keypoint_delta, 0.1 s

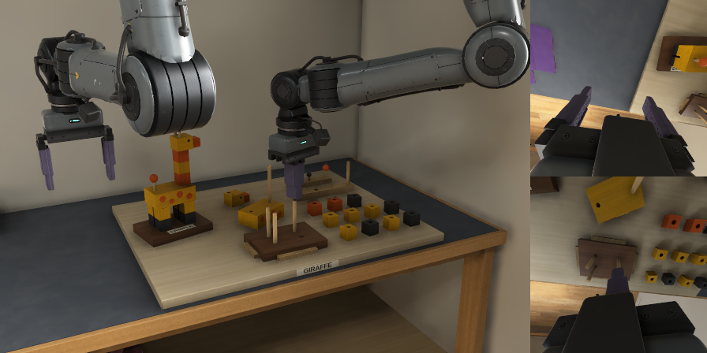R 49 400 1064, 0 100 0, 74 0 68, 0. L -336 322 954, 0 100 0, 90 0 44, 94. Base. Camera 522, -1 33 95, 100 2 0

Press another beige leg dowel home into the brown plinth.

R500500500 B500500500
